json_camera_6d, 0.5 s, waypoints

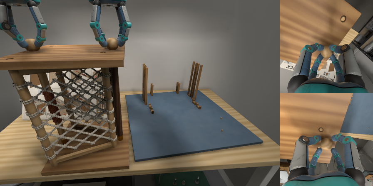R -71 -133 346, 0 89 45, 86 23 -46, 41, tips 0 -27 123, 27 0 123, 0 27 123, -27 0 123. L -264 -125 332, 0 89 45, -23 44 -87, 25, tips 0 19 123, 18 0 122, 0 -19 123, -20 0 123. Base. Head -17 27. Camera 392, 0 -89 -45
{"right": {"position": [-0.071, -0.133, 0.346], "rotation": [0.515, -0.382, 0.767, 0.857, 0.231, -0.460], "gripper": 0.041, "thumb": [0.000, -0.027, 0.123], "index": [0.027, 0.000, 0.123], "middle": [0.000, 0.027, 0.123], "ring": [-0.027, 0.000, 0.123]}, "left": {"position": [-0.264, -0.125, 0.332], "rotation": [0.974, 0.102, -0.201, -0.225, 0.438, -0.871], "gripper": 0.025, "thumb": [0.000, 0.019, 0.123], "index": [0.018, 0.000, 0.122], "middle": [0.000, -0.019, 0.123], "ring": [-0.020, 0.000, 0.123]}, "base": [0.000, 0.000, 0.000], "head": [-0.297, 0.471]}

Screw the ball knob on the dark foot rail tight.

{"right": {"position": [-0.072, -0.133, 0.349], "rotation": [0.515, -0.382, 0.767, 0.857, 0.231, -0.461], "gripper": 0.014, "thumb": [0.000, -0.018, 0.123], "index": [0.017, 0.000, 0.124], "middle": [0.000, 0.019, 0.123], "ring": [-0.017, 0.000, 0.124]}, "left": {"position": [-0.264, -0.123, 0.332], "rotation": [1.000, -0.008, 0.014, 0.016, 0.451, -0.893], "gripper": 0.030, "thumb": [0.000, 0.022, 0.123], "index": [0.021, 0.000, 0.123], "middle": [0.000, -0.023, 0.123], "ring": [-0.023, 0.000, 0.123]}, "base": [0.000, 0.000, 0.000], "head": [-0.297, 0.471]}
